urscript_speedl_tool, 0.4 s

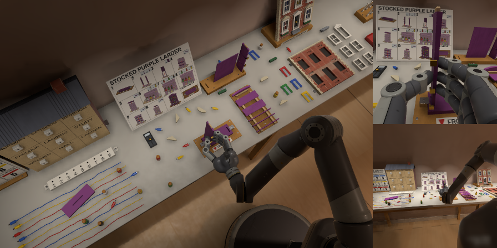R 116 1175 419, -43 18 88, 90 0 44, 1, tips 0 -13 175, 30 10 177, 0 10 178, -30 11 178. Base. Camera 1300, 0 92 39, 100 0 0

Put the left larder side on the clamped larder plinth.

speedl(in_tool([-0.006, -0.002, 0.002, -0.02, 0.00, 0.00]), a=5)
rq_move(254)
set_thumb([0.000, 0.000, 0.000])
set_index([0.000, 0.000, 0.000])
set_middle([0.000, 0.000, 0.000])
set_ring([0.000, 0.000, 0.000])
set_base([0.000, 0.000, 0.000])
